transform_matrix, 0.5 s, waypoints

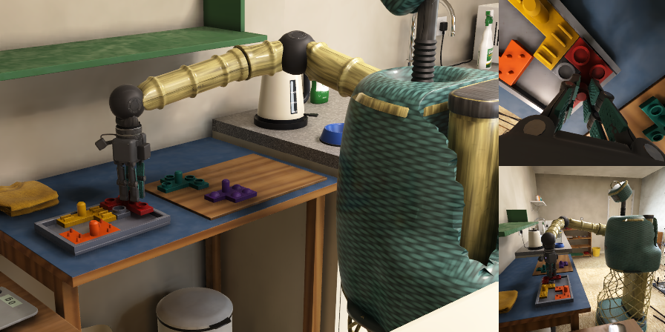R 684 283 63, 0 0 -100, 48 -88 0, 17. Camera -772 1194 709, 71 -63 -32, -67 -75 0
matrix: 0.879 0.477 0.002 0.684 0.477 -0.879 -0.001 0.283 0.001 0.002 -1.000 0.063; gripper: 0.017

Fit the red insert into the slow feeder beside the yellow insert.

matrix: 0.879 0.476 0.002 0.684 0.477 -0.879 -0.001 0.283 0.001 0.001 -1.000 0.051; gripper: 0.001
